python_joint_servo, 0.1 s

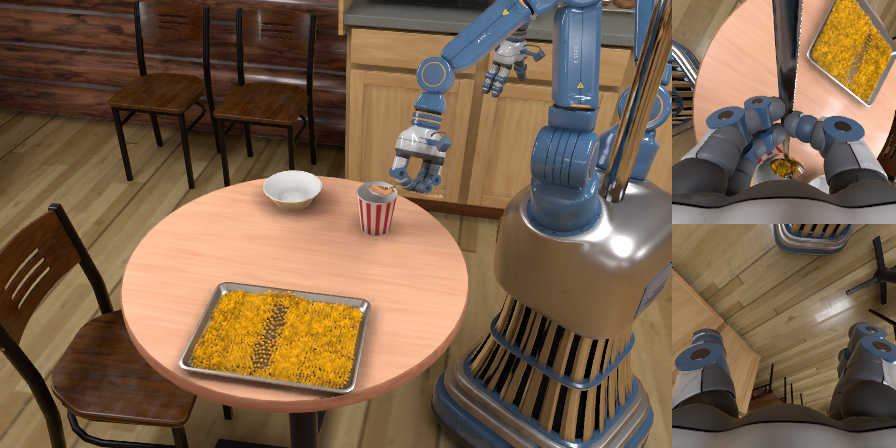R joints -19 12 -8 117 -22 57 -67, 390 -161 946, 0 0 -100, 0 100 0, 115, tips 0 -72 116, 15 70 117, -15 70 117. L joints 107 -35 63 136 -18 39 -135, 215 423 947, -20 45 -87, 35 86 36, 0, tips 0 12 108, 15 -9 112, -15 -9 112. Torso joints 61. Camera -472 1285 1635, 59 -56 -58, -68 -73 0
right.servo_j([-0.329, 0.211, -0.148, 2.035, -0.375, 0.997, -1.166])
right.gripper.move(0.115)
right.move_thumb(0.000, -0.072, 0.116)
right.move_index(0.015, 0.070, 0.117)
right.move_middle(-0.015, 0.070, 0.117)
left.servo_j([1.861, -0.615, 1.098, 2.368, -0.320, 0.681, -2.364])
left.gripper.move(0.000)
left.move_thumb(0.000, 0.012, 0.108)
left.move_index(0.015, -0.009, 0.112)
left.move_middle(-0.015, -0.009, 0.112)
torso.move(0.061)

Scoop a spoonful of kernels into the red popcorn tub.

right.servo_j([-0.329, 0.212, -0.148, 2.034, -0.374, 0.997, -1.167])
left.servo_j([1.902, -0.845, 1.255, 2.397, -0.343, 0.700, -2.213])
left.move_thumb(0.000, 0.010, 0.106)
left.move_index(0.015, -0.006, 0.110)
left.move_middle(-0.015, -0.007, 0.110)
